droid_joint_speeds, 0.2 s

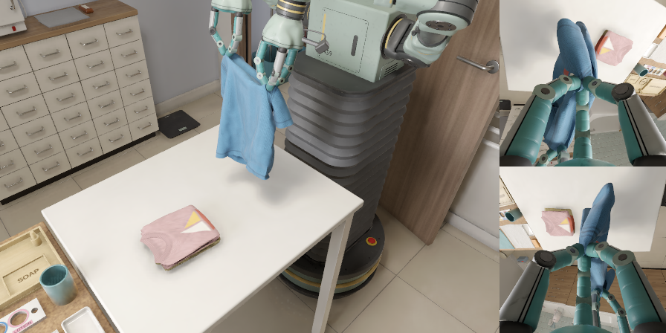R joints 123 21 -89 90 -110 115 75, 506 -54 1250, 26 6 -96, -72 68 -15, 2, tips 0 -5 147, 8 7 147, -8 7 147. L joints 129 28 -102 97 143 -101 -34, 507 104 1222, 26 -6 -96, 65 75 13, 2, tips 0 8 147, 8 -6 148, -8 -6 147. Torso joints 390. Base. Camera 1070 662 1642, -51 -57 -65, -74 67 0

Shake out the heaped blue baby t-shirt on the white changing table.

[-0.01, -0.03, -0.06, -0.11, -0.08, -0.05, -0.05, 0.77, 0.000, 0.000, 0.000, 0.000, 0.000, 0.000, 0.000, 0.000, 0.000, -0.04, -0.06, 0.02, -0.15, -0.10, 0.00, -0.07, 0.77, 0.000, 0.000, 0.000, 0.000, 0.000, 0.000, 0.000, 0.000, 0.000, 0.000, 0.000, 0.000, 0.00]
